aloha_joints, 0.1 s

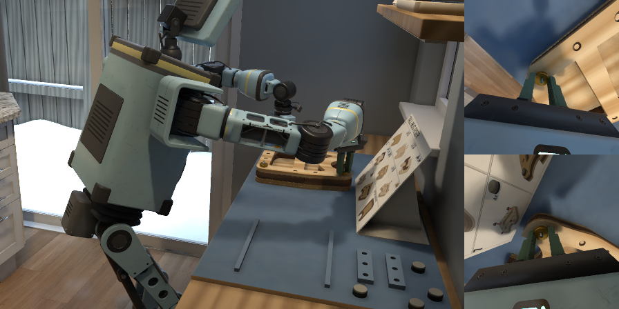R joints 98 38 -70 73 -103 98 122, 599 -292 82, 0 1 -100, -100 0 0, 26. L joints 113 9 -95 70 93 -86 -122, 556 20 83, 0 0 -100, -6 -100 0, 26. Torso joints 450. Base. Camera -507 -1392 638, 49 81 -33, 86 -50 5
[1.969, 0.155, -1.665, 1.230, 1.620, -1.495, -2.133, 0.24, 1.716, 0.657, -1.223, 1.272, -1.801, 1.706, 2.135, 0.23, 0.450, 0.000, 0.000, 0.000]

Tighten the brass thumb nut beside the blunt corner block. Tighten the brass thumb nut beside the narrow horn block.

[1.965, 0.157, -1.664, 1.232, 1.617, -1.491, -2.632, 0.20, 1.697, 0.650, -1.192, 1.269, -1.825, 1.723, 2.624, 0.19, 0.451, 0.000, 0.000, 0.000]
